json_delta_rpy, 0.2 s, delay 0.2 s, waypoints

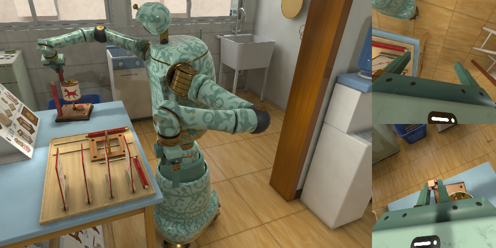R 581 -523 261, -13 -59 -79, -98 21 0, 19. L 239 486 176, 1 -1 -100, 0 100 -1, 110. Base. Camera 441 1112 717, -33 -81 -48, -93 37 2

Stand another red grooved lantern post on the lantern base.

{"right": {"position": {"x": 0.0, "y": 0.0, "z": -18.0}, "rotation": {"roll": 0.1, "pitch": 0.0, "yaw": 0.1}, "grip": 0.00}, "left": {"position": {"x": 0.1, "y": -0.2, "z": 0.0}, "rotation": {"roll": 0.6, "pitch": 0.4, "yaw": 0.1}}, "base": {"forward": 0.2, "left": 0.0, "turn_left": 0.0}}
